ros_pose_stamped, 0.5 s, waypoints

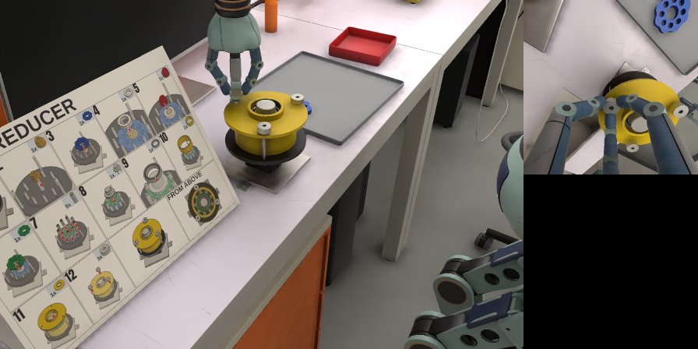R 521 177 148, 0 0 -100, -99 -11 0, 18, tips 0 -17 147, 15 9 147, -14 8 146. Base. Camera -3 918 657, 42 -67 -61, -85 -53 0
pose: {position: {x: 0.5215, y: 0.1769, z: 0.1476}, orientation: {x: -0.746, y: 0.666, z: -0.001, w: 0.002}}
gripper: {position: 0.0181}
thumb: {thumb_x: 0.0000, thumb_y: -0.0169, thumb_z: 0.1465}
index: {index_x: 0.0153, index_y: 0.0090, index_z: 0.1468}
middle: {middle_x: -0.0144, middle_y: 0.0081, middle_z: 0.1461}
base: {forward: 0.0000, left: 0.0000, turn_left: 0.000}

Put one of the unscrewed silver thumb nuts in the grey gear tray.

pose: {position: {x: 0.4942, y: 0.1383, z: 0.1784}, orientation: {x: -0.484, y: 0.875, z: -0.003, w: 0.003}}
gripper: {position: 0.0033}
thumb: {thumb_x: 0.0010, thumb_y: -0.0066, thumb_z: 0.1418}
index: {index_x: 0.0008, index_y: -0.0012, index_z: 0.1383}
middle: {middle_x: -0.0026, middle_y: 0.0037, middle_z: 0.1407}
base: {forward: -0.0003, left: 0.0003, turn_left: 0.000}
